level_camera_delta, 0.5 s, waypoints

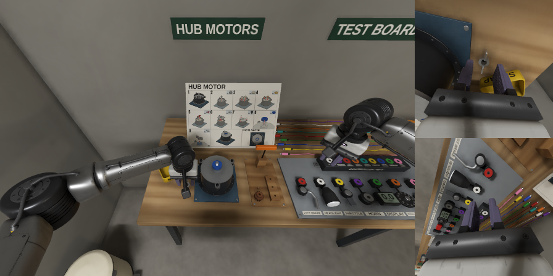R 399 427 326, 0 100 0, -71 0 71, 22. L -82 564 321, 0 100 0, -100 0 1, 41. Base. Head 0 46. Camera 611, 0 72 70, 100 0 0

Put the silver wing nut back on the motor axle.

R500500500 L500522500500500500479 B500500500
